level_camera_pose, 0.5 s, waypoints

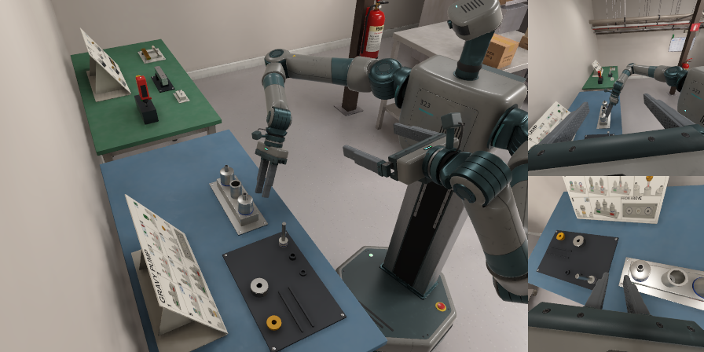R -13 928 992, -23 85 -47, -54 29 79, 34. L 238 499 697, -43 31 85, 88 -9 47, 128. Base. Camera 1076, 0 65 76, 100 1 0
R497732498477585453446529579034 L559625424457531585588491547128 B500500500

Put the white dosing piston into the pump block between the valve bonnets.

R513733479483570431405506530031
